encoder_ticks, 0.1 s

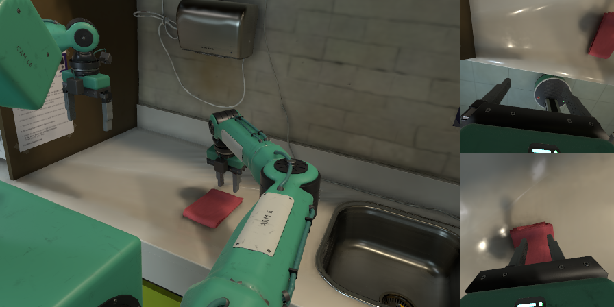R joints 91 -2 -94 45 84 -79 53, 789 37 69, 22 -2 -98, -8 -100 0, 42. L joints 126 54 -110 97 111 -97 40, 572 344 261, 0 0 -100, 0 -100 0, 110. Torso joints 591. Camera -78 -339 606, 83 36 -42, 43 -90 8
3087,2027,973,2559,3004,1144,2646,42,3479,2667,794,3153,3312,945,2507,110,591

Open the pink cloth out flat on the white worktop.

3072,1991,973,2502,2995,1160,2626,42,3479,2667,794,3154,3312,945,2508,110,591
